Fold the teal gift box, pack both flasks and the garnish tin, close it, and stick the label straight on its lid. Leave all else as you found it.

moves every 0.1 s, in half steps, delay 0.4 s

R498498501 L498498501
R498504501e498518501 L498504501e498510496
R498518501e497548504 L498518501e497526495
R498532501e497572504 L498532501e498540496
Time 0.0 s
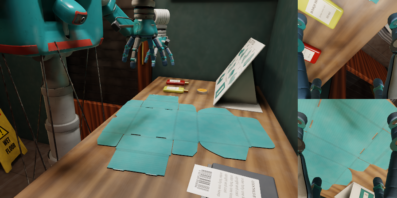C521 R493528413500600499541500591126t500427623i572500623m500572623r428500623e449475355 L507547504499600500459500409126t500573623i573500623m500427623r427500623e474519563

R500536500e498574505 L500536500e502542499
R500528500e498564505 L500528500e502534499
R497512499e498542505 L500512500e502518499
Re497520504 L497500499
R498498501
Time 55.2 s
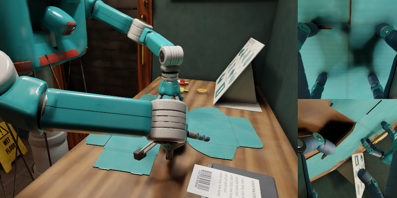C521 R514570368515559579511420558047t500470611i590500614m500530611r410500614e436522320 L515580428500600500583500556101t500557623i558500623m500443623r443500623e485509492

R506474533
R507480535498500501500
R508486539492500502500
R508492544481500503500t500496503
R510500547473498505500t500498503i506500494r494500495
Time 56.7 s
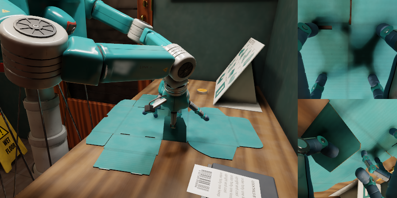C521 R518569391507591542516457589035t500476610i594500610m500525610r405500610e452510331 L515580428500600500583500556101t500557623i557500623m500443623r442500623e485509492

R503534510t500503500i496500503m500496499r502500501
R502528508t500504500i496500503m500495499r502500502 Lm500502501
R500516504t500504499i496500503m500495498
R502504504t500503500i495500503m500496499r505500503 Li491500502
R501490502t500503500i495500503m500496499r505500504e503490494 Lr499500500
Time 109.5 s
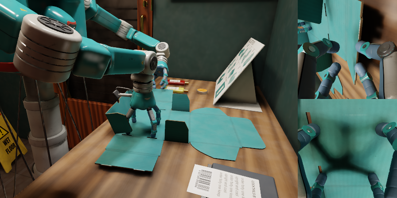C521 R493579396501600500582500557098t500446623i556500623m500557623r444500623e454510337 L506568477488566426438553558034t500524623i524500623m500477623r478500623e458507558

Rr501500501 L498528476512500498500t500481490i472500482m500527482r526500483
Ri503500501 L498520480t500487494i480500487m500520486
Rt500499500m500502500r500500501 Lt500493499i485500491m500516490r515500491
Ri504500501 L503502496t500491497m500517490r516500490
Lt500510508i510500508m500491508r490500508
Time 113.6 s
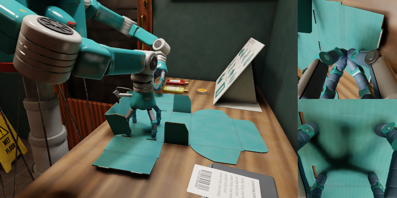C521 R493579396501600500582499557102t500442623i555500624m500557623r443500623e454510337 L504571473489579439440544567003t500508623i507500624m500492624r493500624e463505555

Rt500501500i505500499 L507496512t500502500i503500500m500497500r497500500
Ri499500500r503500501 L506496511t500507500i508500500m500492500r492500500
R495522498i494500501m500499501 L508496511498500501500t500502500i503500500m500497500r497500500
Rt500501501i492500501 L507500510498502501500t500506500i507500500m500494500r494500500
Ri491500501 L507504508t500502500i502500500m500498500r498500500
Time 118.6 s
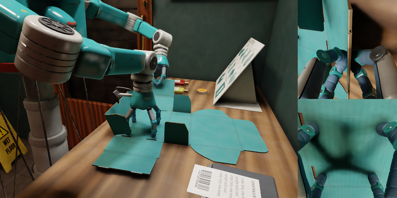C521 R493579396501600500582500557101t500443623i557500623m500558623r442500623e454510337 L504561462492592463444527578002t500510619i506500621m500494620r490500620e475497545

L485480426
L484492424t500488492i474499477m501526477r523499483
Rt500500501r516500502 L487502430i474499477m501526477r523499484
L488510440
Ri492500502 L492510461t500489493i474499477m501527477r523499484
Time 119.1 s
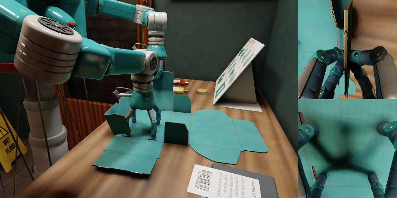C521 R493579396501600500582499557101t500442623i558500623m500557623r443500623e454510337 L501551445498599489445508583002t500509619i506500621m500494620r490500619e488491522

Li473499477m501527477r523499484
Rt500501500 L503502514i473499476m501527476r523498484
L509498545i473499476m501527476r523498484
Ri491500502 L514502568i473498476m501527476r522498484
L516510576i473498476m501527476r522498484e482494571
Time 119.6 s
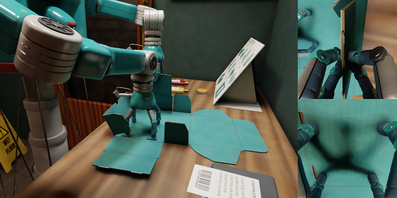C521 R493579396501600500582500557101t500442623i558500623m500557623r443500623e454510337 L498551433498599490445508583002t500509619i506500621m500494620r490500619e491493510

L516522576i473498476m501527476r522498484e480494568
L515530569t500490494i475498479m501525479r520498486e478504560
L511524549t500495497i488499492m501512492r510499495
Lt500500499i501500500m500499500r499500500
Ri490500502 L500500504500500500500t500501499i502500500m500498500r498500500
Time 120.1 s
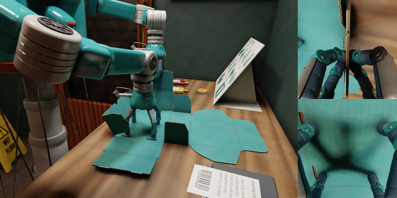C521 R493579396501600500582499557101t500443623i558500623m500557623r443500623e454510337 L501551447498599488445509583002t500509619i506500620m500494620r490500619e488491522

L500500500t500502500i503500500m500497500r497500500
hold
Lt500501500
L501490502t500510501i514500501m500487501r489500501
L502476504t500509502i512500502m500488502r494500502
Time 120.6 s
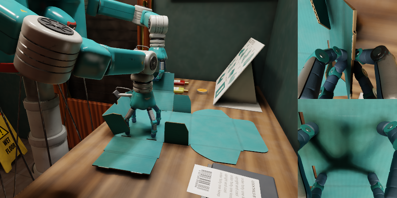C521 R493579396501600500582499557101t500443623i558500623m500557623r443500623e454510337 L503555455498599488445509583006t500511620i508500621m500492621r488500620e485491531

L508460502t500514503i515500502m500485502r489500503
Ri489500501 L515450499499500498500t500507502i507500502m500493502r495500502
L536452492496500497500i506500501m500494501r494500501
L560466481494500497500m500496501r496500501
L576480468493500495500t500501500i503500500
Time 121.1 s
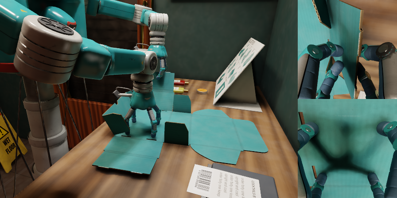C521 R493579396501600500582499557101t500443623i558500623m500557623r443500623e454510337 L503552455497599488445509583025t500520621i519500622m500482622r480500621e485490531

L584490461493500492500t500500501i501500500m500499500r499500500
L575506450501498488500t500500501
L562526439509498488500t500499500i499500500m500501500r502500500
L548540433517498486500r501500500
Ri489500502 L538546432522498486500t500499499m500501500
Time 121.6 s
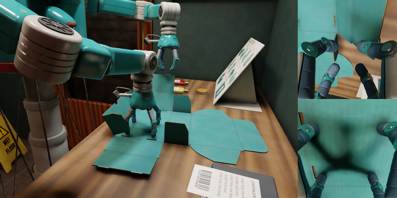C521 R493579396501600500582499557101t500443623i558500623m500557623r443500623e454510337 L517543450501599484445514582039t500526623i526500623m500474623r474500623e487486527

L523532451517498489500t500499500
L509512479
Ri488500502
L501500502
Lt500499500i499500500m500501500r501500500
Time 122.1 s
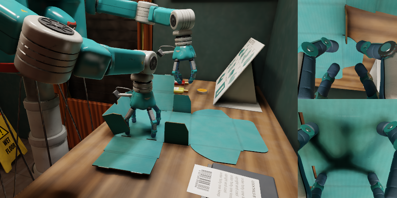C521 R493579396501600500582499557101t500443623i558500623m500557623r442500623e454510337 L531551434512599496446510583037t500525623i525500623m500475623r475500623e492489503

R495508498 L502522499t500496499i495500499m500505499r505500499
R496490502t500501500i490500501m500499500r514500501 L503550501t500499500i499500500m500501500r501500500e495522491
R508480514501502502500t500504500i494500500m500494500r507500500 L501560502t500497499i497500499m500503499r503500499e494526489
R523478533t500501500i503500499m500498500r495500499 L498548501500502500500t500500501i500500501m500500501r500500501
R531488545500502500500t500501500i506500499 L496538502t500498499i497500499m500503499r503500499
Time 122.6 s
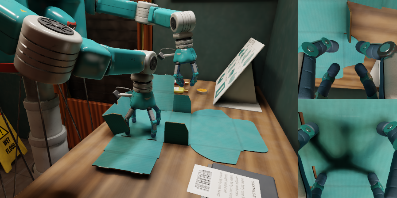C521 R493579396501600500582499557101t500443623i557500623m500557623r443500623e454510337 L532552433514599497445510583036t500524623i525500623m500475623r475500623e492489499

R535500547500504500500r493500499 L498530501500500500500t500500501i500500501m500500501r499500501
R525512534 L498528501t500498499i497500499m500503499r503500499
R510518518 L498526501t500500501i500500501m500500501r500500501
R501522506 L498518501t500495500i496500500m500505500r504500500
R499524503 Li496500500r504500500
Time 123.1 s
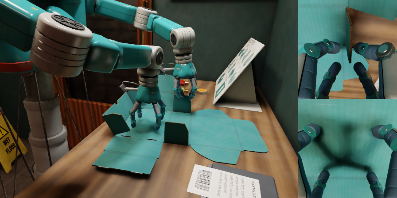C521 R498577403500600500583500556096t500445623i553500624m500554623r448500624e457509344 L532566433513599497446510584030t500522623i522500623m500478623r478500623e491495497

R498524501 Lt500495500i495500500m500505500r505500500
R498524501r500500501 Lt500495500i495500500m500505500r505500500
Lt500495500i495500500m500505500r505500500
Rm500502501 Lt500495500i495500500m500505500r505500500
Rt500501500r500500502 Lt500495500i495500500m500506500r505500500
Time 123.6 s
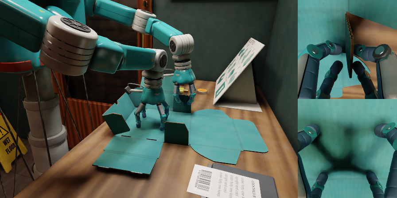C521 R501579407501600500583499555096t500445623i555500623m500554623r445500622e458510351 L532571433514599497446510584022t500517623i518500623m500482623r481500623e489499496

Lt500495500i495500500m500505500r505500500
Lt500495500i495500500m500506500r505500500
Rm500503500 Lt500499500i494500500r505500500
Ri501500501 Lt500500499i499500499m500501499r506500499
Lt500492495i490500494m500511493r510500494
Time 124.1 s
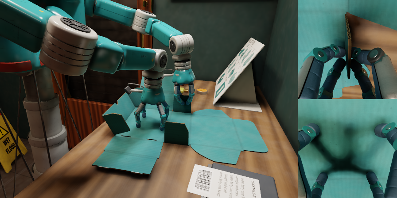C521 R501579407501600500583499555096t500445623i555500623m500554623r445500623e458510351 L532571433514599497446510584008t500510624i512500623m500489624r488500623e489499496

Rm500504500 Lt500483490i479500486m500522485r520500486
L502500499t500477484i470500476m500531475r529500476
Rt500501501i501500502
Rr501500502
Lt500480486
Rm500501500
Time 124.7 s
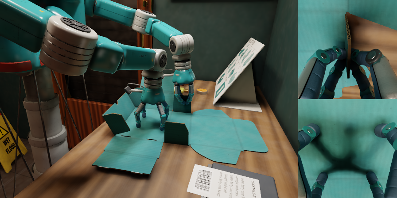C521 R501579407501600500583499555095t500445623i554500623m500554623r445500623e458510351 L532571433514599497446510584003t500508623i509500623m500491623r492500623e489499496

Rt500501500i502500501m500499500 L499494503
Rm500498500 L495490503
L488484502499500498500
Rt500500499 L479478503
Rt500499499i503500501m500499500 L470474503501500497500
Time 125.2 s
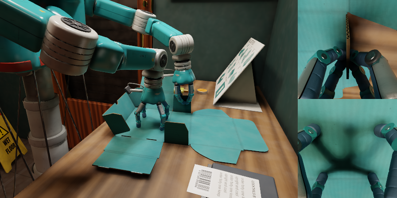C521 R501579407501600500583500555098t500446624i554500623m500557623r445500623e458510351 L531571433514599497446510584001t500507622i508500622m500492623r493500622e489499496

L462474502501500497500
Rt500499500r501500501 L457478501499500498500
L452480499499500498500
L450486500499500498500e502490520
Ri498500500r499500501 L447492499497502499500
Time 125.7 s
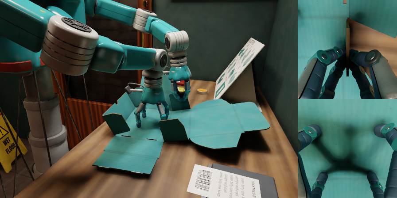C521 R501579407501600500583500555096t500446623i555500623m500555623r446500623e458510351 L526567434516599497446512583001t500507622i508500622m500492622r493500622e490497502

Rr498500501 L447500499497504499500m500528478
Ri496500500 L448508501497504499500
Ri496500501r498500501 L454516500
Ri495500501r498500501 L459522500499502503500
Rr497500501 L463524499499502503500
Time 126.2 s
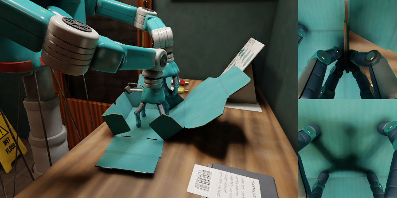C521 R501579407501600500583500556097t500445623i559500623m500555623r447500623e458510351 L517565436521598497445514583000t500507622i508500623m500493622r492500623e490496507

Ri494500501 L472526499
Rt500501500i493500501 L480524497499504503500
L489520497
Ri493500501r497500501 L492520498
Ri492500501 L494522497
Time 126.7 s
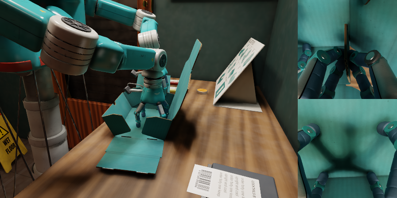C521 R501579407501600499583499556096t500445623i558500623m500554623r447500623e458510352 L507568437524597496446517582000t500506622i508500623m500493622r492500622e489498510

Ri492500502m500502500r497500502 L495522496501502506500i471500476m500527479r529500476
Rt500501501 Lt500480485m500528477r529500477
Ri493500502m500503500
Rm500504500
Ri493500501r499500501
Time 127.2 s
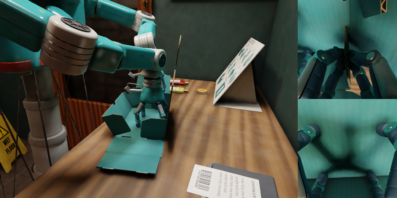C521 R501579408502600500583499556095t500445623i557500623m500553623r445500623e458510352 L505569438525597495447518583000t500506622i508500623m500493622r491500622e488500511

R493502479502500504500
R483470464502496504500m500504499
R475436459501494502500m500501499
R470418462t500499499i503500499m500499499r502500499e499460435
R468420463503508501500i505500499m500499500e494462435
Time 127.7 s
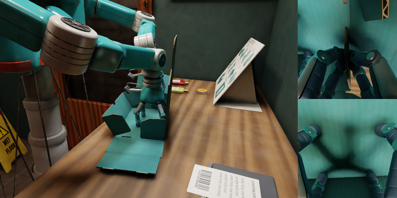C521 R500579407501600499583500556096t500446624i553500624m500555624r444500624e458510350 L505570438524597495446517583000t500506622i508500623m500493622r492500622e488500510

R470422462505524502500i506500499m500499500
R469428460510546501500
R469434460512566501500
R474448457515578503500
R481464453521580505500t500501500i499500500m500499500r501500500
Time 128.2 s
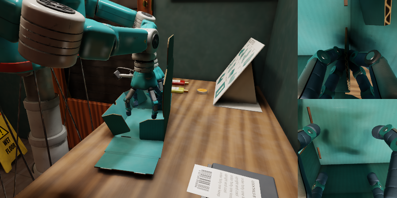C521 R493562397500600501584499554097t500445623i552500623m500555623r445500624e457503336 L505570437524597495447517583000t500506622i508500623m500493622r492500622e488500510

R486478453526576506500i499500500
R490488456530572509500t500503500i498500500m500498500
R491492471532560512500i496500500m500495500r503500500
R492492489533546514500t500500501i499500500m500498500r500500499
R491492505535536515500t500504500i496500500m500495500r504500500
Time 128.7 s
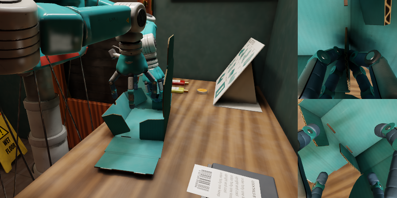C521 R486548386504599516600497492096t500445623i554500623m500555623r445500623e448501318 L505570437524597495447517583000t500506622i508500623m500493622r492500622e488500510

R491492512536532517500i495500500m500495500r505500500e463522482
R491492512536530517500m500494500
R491492512537528514500t500502500i495500500m500494500r505500500
R490496510539526513500t500502500i495500500r505500500
R490498507543524513500t500502500m500496500r505500500
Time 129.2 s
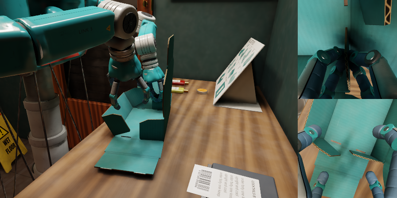C521 R483546383506590543584519449089t500448623i551500623m500551623r448500623e434508307 L505570437524597495447517583000t500506622i508500623m500493622r492500622e488500510

R492502502552516508500t500503500i497500500r504500500
R494510494559510500500t500505500
R497516486567504493500i494500500m500494500r506500500
R498518483570502491500t500501500i499500500m500500501r501500500
R499516485560502493500t500501500
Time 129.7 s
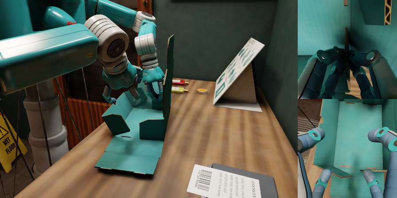C521 R481544386509569572566550444078t500452623i544500623m500544623r455500623e422516303 L505570437524597495447517583000t500506622i508500623m500493622r492500622e488500510

R499510489540500494500m500502500
R500504496522500495500
hold
hold
R500508500499500498500
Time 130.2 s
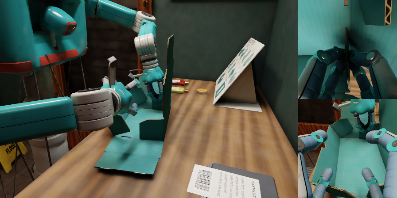C521 R480547383514518597568570477073t500456623i542500623m500542624r458500623e403535311 L505570437524597495447517583000t500506622i508500623m500493622r492500622e488500510

R503518501497502495500
R507520501
R513516502498502496500
R519514506
R523516505r497500500
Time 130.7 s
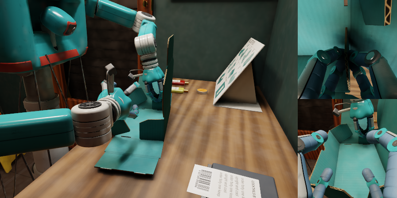C521 R480549383514512598570569482073t500457623i542500623m500543623r457500623e402538315 L505570437524597495447517583000t500506622i508500623m500493622r492500622e488500510

R524514507r494500500
R524516507498500501500r491500500
R523516505r489500500
R521514505r489500501
R514512504499500503500r488500501
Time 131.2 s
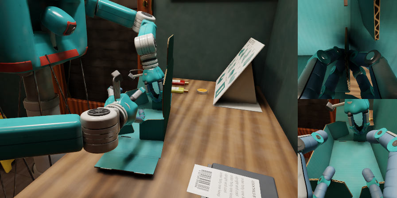C521 R485553384516512598571568480073t500457623i542500623m500543623r464500623e405539317 L505571437524597495447517583000t500506622i508500623m500493622r492500622e488500510

R507514505r488500501
R504514503500500504500m500503500r488500500
R503514501500500504500m500506500r488500500
Rm500507501r487500500
R498508501m500507501
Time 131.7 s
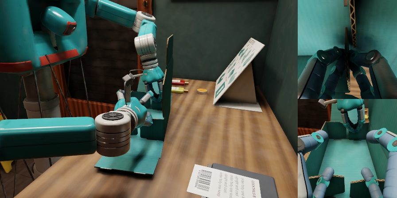C521 R490556385516512598570569480069t500457623i542500623m500539623r461500623e411540320 L505571437524597495447517583000t500506622i508500623m500493622r492500622e488500510

Rm500508501r486500500
Rm500509501r485500500
R496506500496500502500t500498500i503500500m500511500r482500499
R486500503492500502500m500513500r481500499
R476492506488500502500t500497500i504500500m500514500r479500499
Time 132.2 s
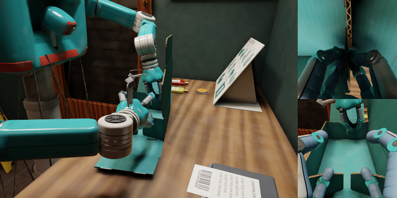C521 R491557385516512598569570481069t500457623i542500623m500539623r460500623e412540322 L505571437524597495447517583000t500506622i508500623m500493622r492500622e488500510

R471488509485500501500t500497500i503500500m500513499r478500498
R471486509486500499500t500497500i503500500m500507499r475500498
R475488509488500499500m500498500r475500498
R482494510491500500500m500495500r476500497
R494504506494500501500m500494500r478500497
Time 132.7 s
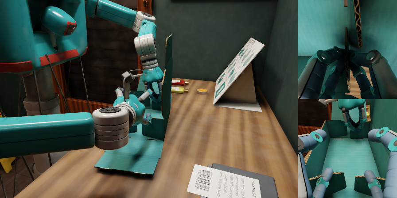C521 R487554387516519597569569475085t500454623i546500623m500552623r458500623e409538318 L505571437524597495447517583000t500506622i508500623m500493622r492500622e488500510

R505510502m500496500
R513516500
R516522496
R517524493 Li472500477r528500478
R517524493
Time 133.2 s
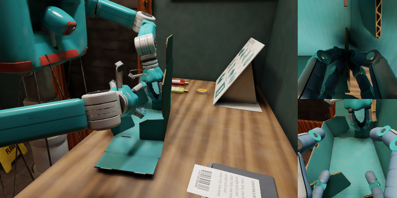C521 R484552389517524596568567471084t500452623i547500623m500550623r451500623e407537315 L505571437524597495447517583000t500506622i508500623m500493622r492500622e488500510

R513524495
R507524496r476500497
R503526496497500504500r475500497
R498526496m500506500
R496528497498498505500m500511500r473500496
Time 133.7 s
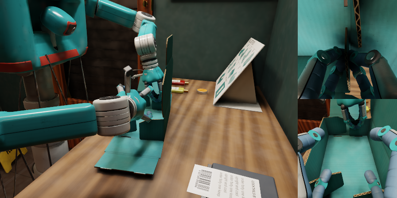C521 R490554389517524596568567471082t500452623i548500623m500547623r455500623e411537318 L505571437524597495447517583000t500506622i508500623m500493622r492500622e488500510

R495530496498498505500m500514500
R495530496m500516500r471500496
R496530497497500506500m500519500
Rm500520499r470500495
Rm500522498r469500495
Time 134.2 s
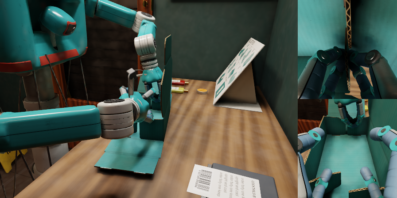C521 R491556388517524596568568472073t500452623i548500623m500538623r456500623e413537319 L505571437524597495447517583000t500506622i508500623m500493622r492500622e488501510

Rm500524498r468500495 L500508500t500484490i478500484m500523484r522500485
Rm500526497 L499502498500498504500t500494497i492500496m500508496r508500496
Rm500527497r467500494 L499494498500496504500t500501500i501500500m500499500r499500500
Rm500528496r467500494 L499490498502496504500t500502500i502500500m500498500r498500500
R494532494m500530495r466500493 L499490498502496504500t500503500i503500500m500497500r496500500
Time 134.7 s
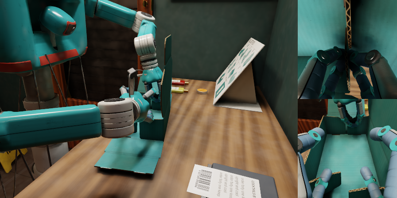C521 R491556388517525595567568471073t500452623i548500623m500539624r456500623e413537319 L505571437524597495447517583000t500506622i508500623m500493622r492500622e488501510

Rm500531495 L501492497t500503499i504500499m500497499r496500499
Rm500532494r465500492 L501490497t500511499i511500499m500489499r489500499
Rm500533493 L497470499t500512499i510500500m500489500r490500500
Rm500534493r464500492 L491448500t500505500i504500500m500495501r497500501
R496532493498498505500m500535492 L488440504497498504500t500504501i505500501m500495502r496500502
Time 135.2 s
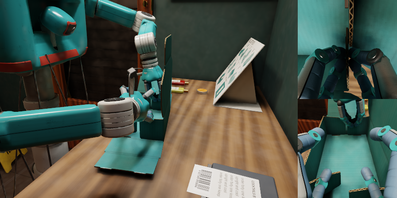C521 R491555389517524596567568471075t500452623i548500623m500540624r455500623e413537319 L504569438522597496444516581007t500510623i511500623m500490623r488500623e488500510

Rm500535491r464500491 L492442507494496506500t500504501i505500501m500494501r495500501e504468525
Rm500535491r463500491 L495448512488492511500e500472534
Rm500536491 L500452516484488518500i504500500m500496500
R497536490 L502454520484486520500t500504500i505500500m500495500r495500500
Rm500536490r463500490 L503458521484484520500
